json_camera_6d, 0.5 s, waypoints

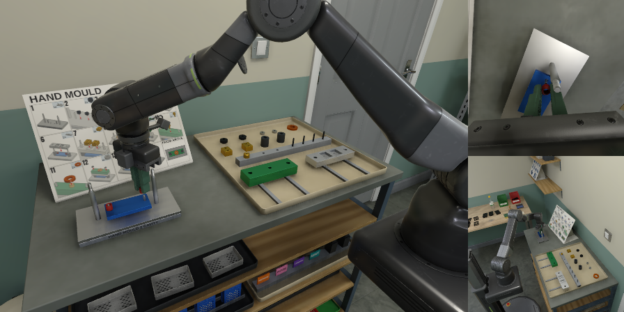R -233 77 714, -3 88 48, 85 28 -45, 14. Base. Camera 499, 3 -88 -48
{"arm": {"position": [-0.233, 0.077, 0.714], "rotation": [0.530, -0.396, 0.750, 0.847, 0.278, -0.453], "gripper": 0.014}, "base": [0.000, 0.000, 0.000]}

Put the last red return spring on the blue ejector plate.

{"arm": {"position": [-0.232, 0.083, 0.718], "rotation": [0.531, -0.399, 0.748, 0.847, 0.274, -0.455], "gripper": 0.000}, "base": [0.000, 0.000, 0.000]}
